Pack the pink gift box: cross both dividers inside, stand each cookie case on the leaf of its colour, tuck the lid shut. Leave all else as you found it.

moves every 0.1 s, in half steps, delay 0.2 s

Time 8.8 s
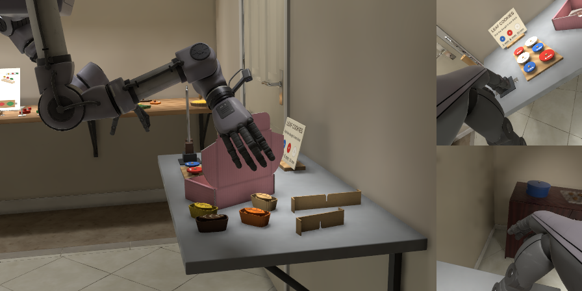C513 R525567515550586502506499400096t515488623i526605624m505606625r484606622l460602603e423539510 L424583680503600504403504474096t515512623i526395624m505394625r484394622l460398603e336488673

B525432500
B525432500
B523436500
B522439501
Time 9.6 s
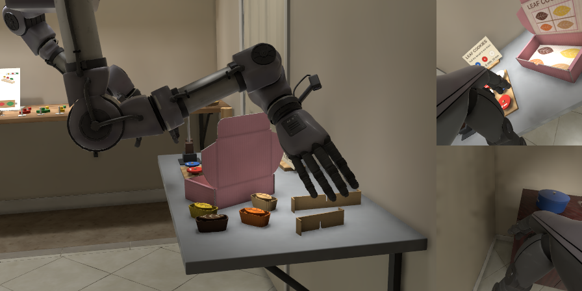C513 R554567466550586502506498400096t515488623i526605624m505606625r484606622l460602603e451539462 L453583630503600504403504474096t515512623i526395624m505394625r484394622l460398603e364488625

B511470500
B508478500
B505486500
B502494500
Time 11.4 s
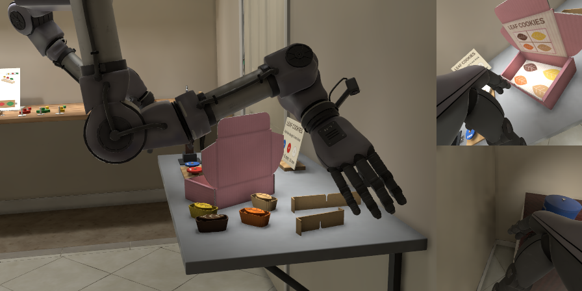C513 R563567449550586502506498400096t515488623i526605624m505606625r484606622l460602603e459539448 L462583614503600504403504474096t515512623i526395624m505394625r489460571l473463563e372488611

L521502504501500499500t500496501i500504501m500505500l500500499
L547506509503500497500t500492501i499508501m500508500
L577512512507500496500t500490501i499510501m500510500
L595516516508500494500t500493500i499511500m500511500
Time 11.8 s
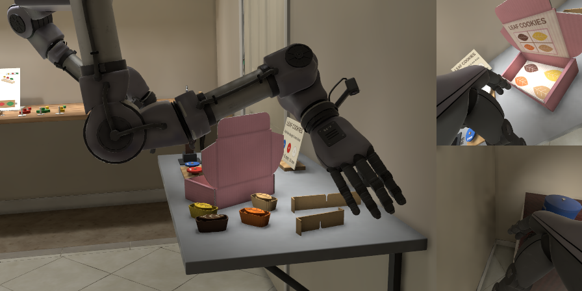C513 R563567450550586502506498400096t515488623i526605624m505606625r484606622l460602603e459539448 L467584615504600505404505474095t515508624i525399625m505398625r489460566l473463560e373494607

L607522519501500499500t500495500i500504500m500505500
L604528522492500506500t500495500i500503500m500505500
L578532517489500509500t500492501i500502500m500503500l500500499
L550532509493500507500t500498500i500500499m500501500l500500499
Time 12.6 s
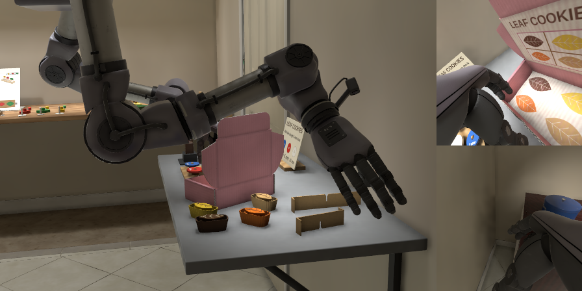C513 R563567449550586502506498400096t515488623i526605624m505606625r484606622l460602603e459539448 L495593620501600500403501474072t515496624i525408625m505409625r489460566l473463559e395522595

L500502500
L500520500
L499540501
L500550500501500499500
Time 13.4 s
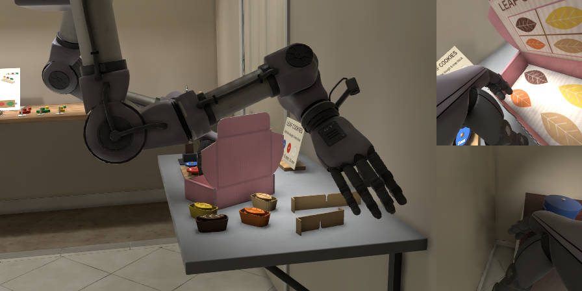C513 R563567449550586502506498400096t515488623i526605624m505606625r484606622l460602603e459539448 L494604620502600501404502473072t515497625i524410625m505410625r489460566l473463560e398527590

L476504491500472500500
L467500488500460500500
L464500485500452500500
L463502481500450500500
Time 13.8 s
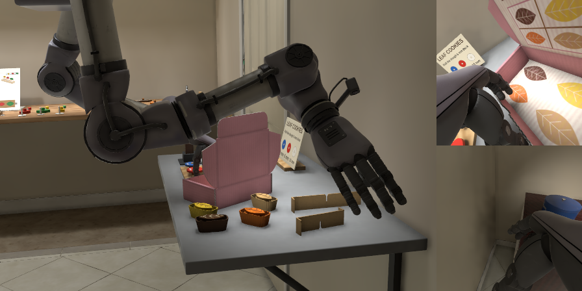C513 R563567450550586502506498400096t515488623i526605624m505606625r484606622l460602603e459539448 L489605618502600501411502454072t515497625i524410625m505410625r489460566l473463560e395528583

L466500481500448500500
L468500481500450500500
L473500482500454500500
L478500485500460500500
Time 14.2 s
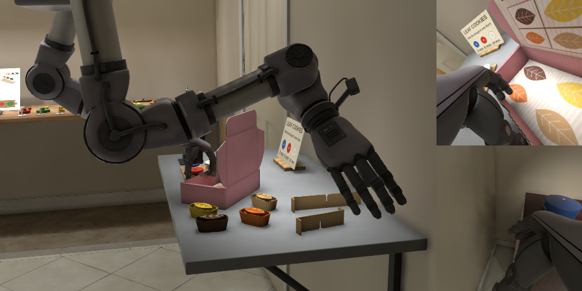C513 R563567449550586502506498400096t515488623i526605624m505606625r484606622l460602603e459539448 L482605615501600501434502425072t515497625i524410625m505410625r489460566l473463560e392529573

L483500486500468500500
L490486490
L496470496501502501500
L499446501
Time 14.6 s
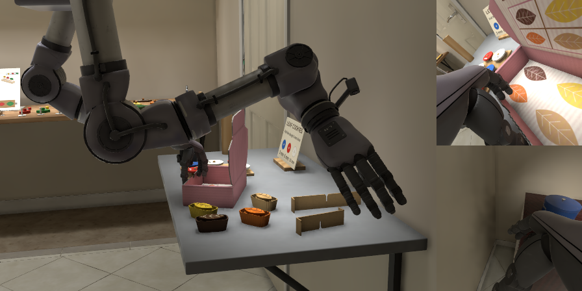C513 R563567449550586502506498400096t515488623i526605624m505606625r484606622l460602603e459539448 L478604612501600501452502412072t515497625i524410625m505410625r489460566l473463560e392530566

L499434501500504500500
L500452500
L500482500
L501498499
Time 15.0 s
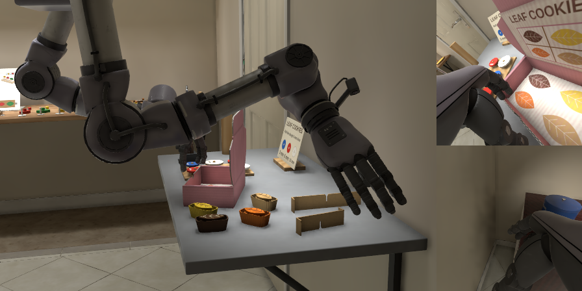C513 R563567450550586502506499400096t515488623i526605624m505606625r484606622l460602603e459539448 L478593612501600502449502414072t515497625i524410625m505410625r489460566l473463560e388527568

hold
L500498500500502500500i500502500m500501500
L506476497501512499500t500497500i499506500m500505500
L513448495501524496500t500493500i499509500m500508500
L522418491503538494500t500490500i499511500m500511500
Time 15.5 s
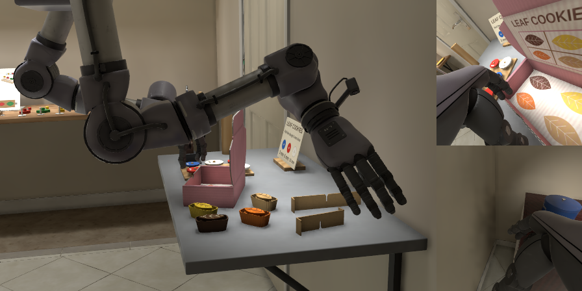C513 R563567449550586502506498400096t515488623i526605624m505606625r484606622l460602603e459539448 L478592612501600502448502415072t515497625i524411625m505410625r489460566l473463560e387526569

L532400487507548493500t500490500i499511500m500511500
L543392481510552490500t500490500i499511500m500511500
L553390476512554490500t500490500i499511500m500511500
L562396473512556490500t500490500i499507500m500510500
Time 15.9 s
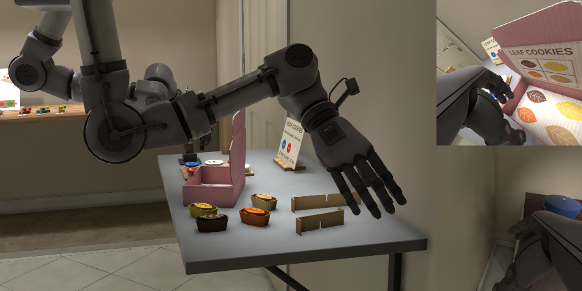C513 R563567449550586502506499400096t515488623i526605624m505606625r484606622l460602603e459539448 L484575609507600505426508433049t515486625i523424625m505423625r489460566l473463560e381521579

L570406470512554490500t500490500i500505500m500505500
L580418468514554491500t500496500i500503500m500504500
L590428464513554493500t500496500
L599444459513554493500t500495498i500503499m500504499r500500499l500500499
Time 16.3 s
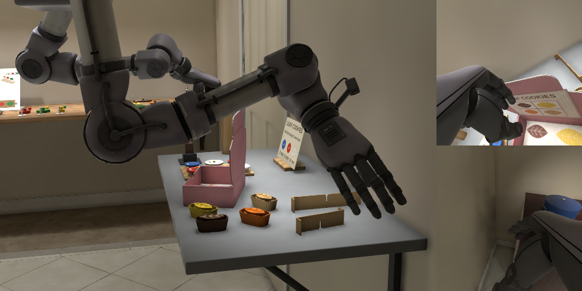C513 R563567450550586502506498400096t515488623i526605624m505606625r484606622l460602603e459539448 L497553604517598510407519468027t515475625i522433625m505433625r489460566l473463560e388521589

L607458458511556494500t500498500i500501500m500501500r500501500
L608484456510554496500t500499500r500500501
L611504456511554497500r500500501
L608532456511554500500m500499500l500500501
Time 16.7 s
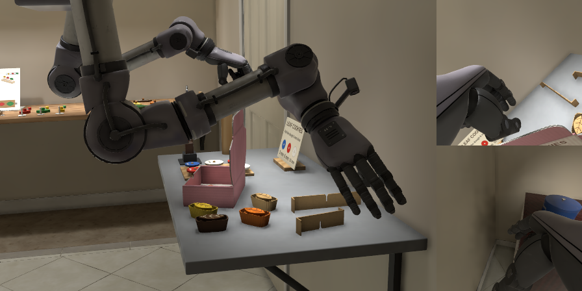C513 R563567449550586502506498400096t515488623i526605624m505606625r484606622l460602603e459539448 L519543595525596510403524509021t515471624i522435625m505436625r489460566l473462559e412533586

L604552458510554501500
L594572465511554503500
L579586470513554501500
L567600473514554502500
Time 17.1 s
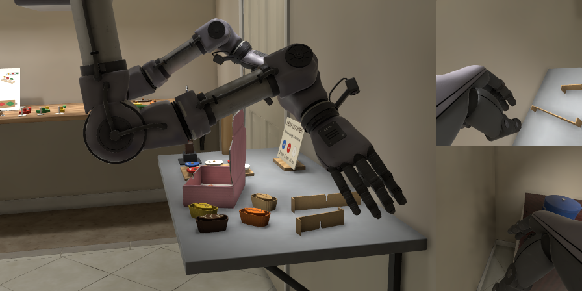C513 R563567449550586502506498400096t515488623i526605624m505606625r484606622l460602603e459539448 L541550586529596507414522547022t515472625i522435625m505435625r489460567l473463560e438538577

L559606479514552502500
L552614480517554502500
L543616483518552501500
L532612487518550498500
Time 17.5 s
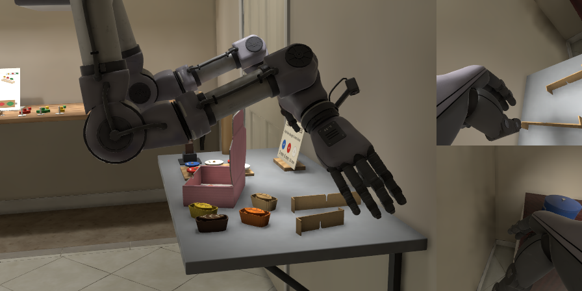C513 R563567449550586502506498400096t515488623i526605624m505606625r484606622l460602603e459539448 L556571581529595505439514578022t515472625i522435625m505435625r489460567l473462560e455535574

L527610489517548497500
L518590493516540498500
L510570496513530498500
L503542497507518498500
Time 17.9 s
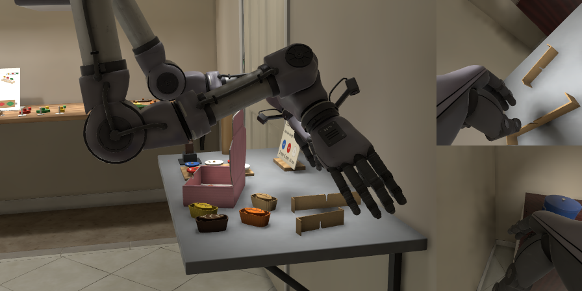C513 R563567449550586502506498400096t515488623i526605624m505606625r484606622l460602603e459539448 L563594578532594506471504595022t515472625i522435625m505435625r489460567l473462560e472529573

hold
hold
hold
hold
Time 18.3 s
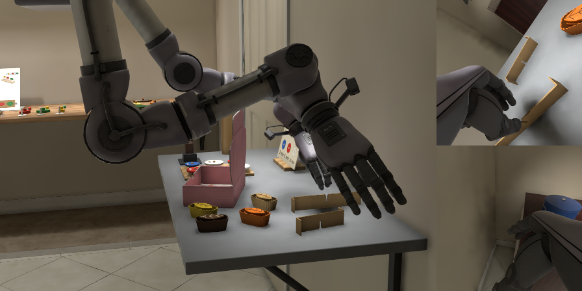C513 R563567449550586502506498400096t515488623i526605624m505606625r484606622l460602603e459539448 L564601577534594506481500598022t515472625i522435625m505435625r489460567l473462560e476526573

hold
L499516501
L499532501
L500538503
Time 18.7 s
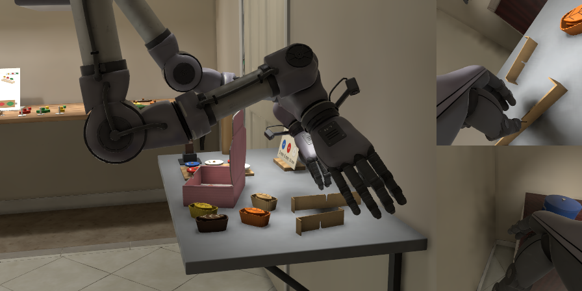C513 R563567449550586502506498400096t515488623i526605624m505606625r484606622l460602603e459539448 L564602577534594506481500598022t515472625i522435625m505435625r489460567l473462560e477526573

L500538503
L500534503
L500526500
hold
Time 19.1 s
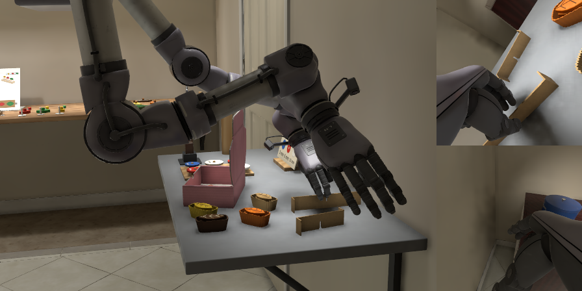C513 R563567449550586502506498400096t515488623i526605624m505606625r484606622l460602603e459539448 L563610578534594506481500598022t515472625i522435625m505435625r489460567l473462560e483522574

L500504500
hold
hold
Lt500498500i500501500m500502500
Lt500494500i500505500m500505500
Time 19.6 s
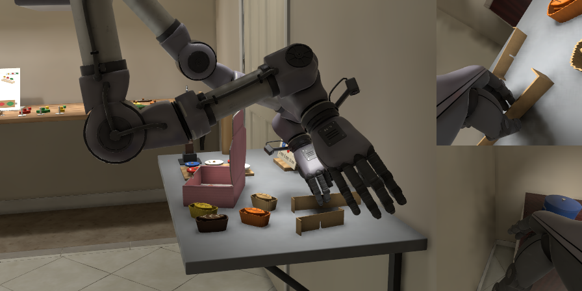C513 R563567449550586502506498400096t515488623i526605624m505606625r484606622l460602603e459539448 L564612578534594506481500598022t515472625i522435625m505435625r489460567l473462560e485520575

hold
Lt500495500i500505500m500505500
Lt500495500i500505500m500505500
Lt500495500i500505500m500505500
Lt500495500i500505500m500505500
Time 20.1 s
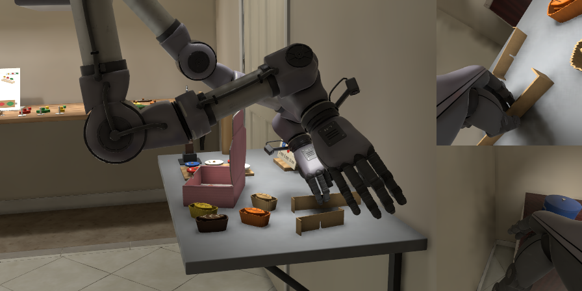C513 R563567449550586502506498400096t515488623i526605624m505606625r484606622l460602603e459539448 L564612578534594506481500598011t515466625i522440625m505440625r489460567l473462560e485520575

Lt500495500i499505500m500505500
Lt500495500i499505500m500505500
Lt500496498i500502499m500501499r500500499l500500499
Lt501492497i500503498m500502498r500500497l500500497
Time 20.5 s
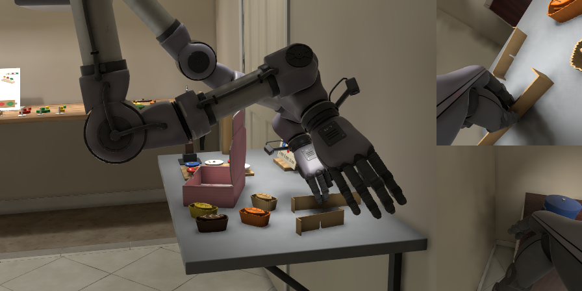C513 R563567449550586502506498400096t515488623i526605624m505606625r484606622l460602603e459539448 L564612578534594506481500598000t515461625i521446626m505446626r489460567l473462560e485520575

L499490499i500502498
L500474500t501491497i500505498m500505498r500500497
L499458499r500500497l500500498
L500448500r500500497l500500498
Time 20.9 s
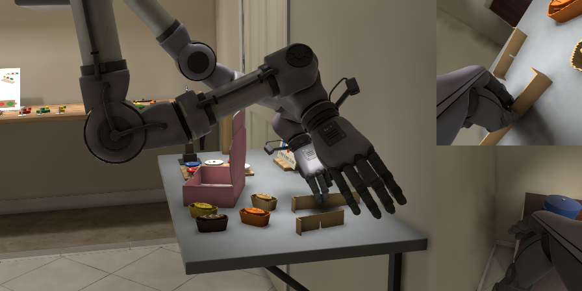C513 R563567449550586502506498400096t515488623i526605624m505606625r484606622l460602603e459539448 L564610578534594506481500598000t515460624i521445625m505446625r489460564l473462557e482522574

L500450500
L501458501r500500497l500500498
L500476500
hold
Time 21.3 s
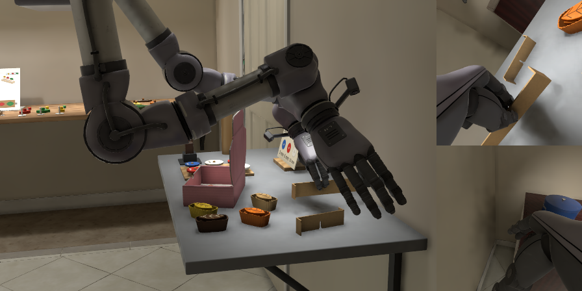C513 R563567449550586502506498400096t515488623i526605624m505606625r484606622l460602603e459539448 L563600578534594507481500598000t515460624i521446625m505447625r489460561l473462555e475527573

Lr500499499l500499498
hold
L500498500500498500500
L494486506499486501500r500499499l500499499
